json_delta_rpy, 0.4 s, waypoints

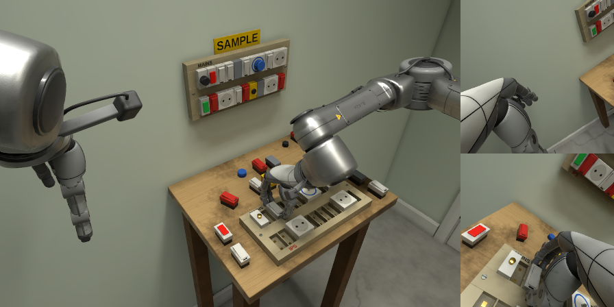R 525 -23 40, 1 4 -100, 100 -3 1, 41, tips 14 21 134, 26 79 135, 7 79 135, -11 47 60. L 502 365 314, 0 0 -100, -100 0 0, 104, tips 9 10 133, 25 -112 135, 6 -113 135, -11 -113 131. Base. Camera 140 355 605, 67 -43 -60, -56 -83 -2

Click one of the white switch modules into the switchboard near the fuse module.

{"right": {"position": {"x": 4.2, "y": -2.8, "z": 15.0}, "rotation": {"roll": -0.1, "pitch": 0.1, "yaw": 0.0}, "grip": 0.43, "thumb": {"thumb_x": -0.3, "thumb_y": -2.1, "thumb_z": 0.3}, "index": {"index_x": -0.1, "index_y": 3.2, "index_z": 0.1}, "middle": {"middle_x": 0.0, "middle_y": 3.0, "middle_z": 0.4}, "ring": {"ring_x": 0.0, "ring_y": 0.1, "ring_z": 0.0}}, "left": {"position": {"x": -0.4, "y": -0.8, "z": 1.2}, "rotation": {"roll": 0.1, "pitch": -0.1, "yaw": 0.0}}, "base": {"forward": 0.3, "left": 0.6, "turn_left": 0.0}}
